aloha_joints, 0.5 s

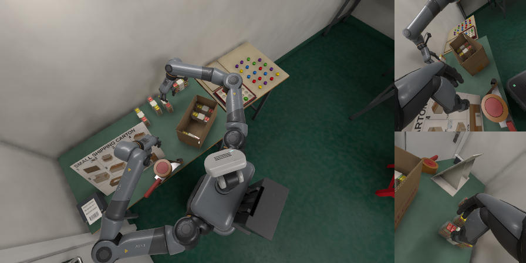R joints 75 84 -73 81 134 -72 -64, 587 -366 973, -4 0 -100, 31 95 -1, 44, tips 17 17 123, 26 77 125, 6 77 124, -13 40 67. L joints 79 60 -49 125 107 -73 -3, 430 -8 1079, -1 9 -100, -5 99 9, 43, tips 17 -17 123, 26 -77 125, 6 -77 124, -13 -40 67. Torso joints 602. Base. Camera 79 119 1968, 21 -33 -92, -87 -49 -2
[1.381, 1.045, -0.862, 2.177, 1.873, -1.270, -0.058, 0.45, 0.017, -0.017, 0.123, 0.026, -0.077, 0.125, 0.006, -0.077, 0.124, -0.013, -0.040, 0.067, 1.310, 1.460, -1.277, 1.407, 2.331, -1.256, -1.112, 0.46, 0.017, 0.017, 0.123, 0.026, 0.077, 0.125, 0.006, 0.077, 0.124, -0.013, 0.040, 0.067, 0.602, 0.000, 0.000, 0.000]

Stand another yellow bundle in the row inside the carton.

[1.380, 1.046, -0.861, 2.179, 1.873, -1.269, -0.058, 0.45, 0.017, -0.017, 0.123, 0.026, -0.077, 0.125, 0.006, -0.077, 0.124, -0.013, -0.040, 0.067, 1.278, 1.252, -1.312, 1.145, 2.292, -1.157, -1.159, 0.46, 0.017, 0.017, 0.123, 0.026, 0.078, 0.125, 0.006, 0.077, 0.124, -0.013, 0.040, 0.067, 0.602, 0.000, 0.000, 0.000]
